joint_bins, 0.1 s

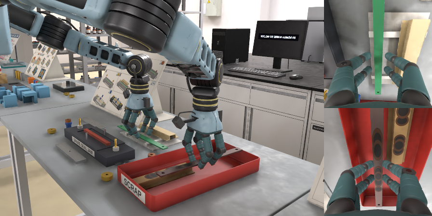R joints 61 61 -87 88 -104 68 124, 469 -352 901, 0 0 -100, 8 100 0, 14, tips 19 -15 130, 19 15 131, -19 16 130, -19 -15 130. L joints 63 -4 -90 51 -112 74 57, 492 -42 883, 0 0 -100, 100 -1 0, 29, tips 18 22 131, 19 -23 131, -19 -22 131, -19 22 131. Torso joints 830. Base. Camera -53 -843 1232, 60 75 -27, 78 -62 0

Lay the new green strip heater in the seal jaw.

126 126 128 125 128 126 126 1 128 128 128 128 128 128 128 128 128 128 128 128 127 127 128 126 128 127 127 66 128 128 128 128 128 128 128 128 128 128 128 128 128 128 128 128
